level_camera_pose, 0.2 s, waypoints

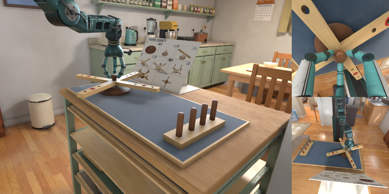R -151 236 966, 1 97 -23, 5 -24 -97, 36, tips 0 -28 153, 22 13 152, -22 13 152. Base. Camera 332, 1 34 94, 100 -4 0
R462559492501597477505476403036t500500500i500500500m500500500 B500500500

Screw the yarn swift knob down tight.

R462559492518597485576477439046t500495500i505503500m495504500
